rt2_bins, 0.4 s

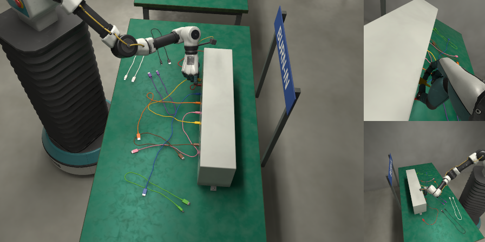R 294 -663 109, 8 -17 -98, -88 -48 1, 4, tips 20 32 107, 20 58 109, 7 45 63, -10 43 56, -22 42 51. Base. Camera -634 -1265 1344, 46 34 -82, 62 -78 3

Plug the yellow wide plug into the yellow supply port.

0 129 127 129 136 133 127 255 129 131 126 129 125 125 128 128 128 128 128 128 128 128 128 128 128 128
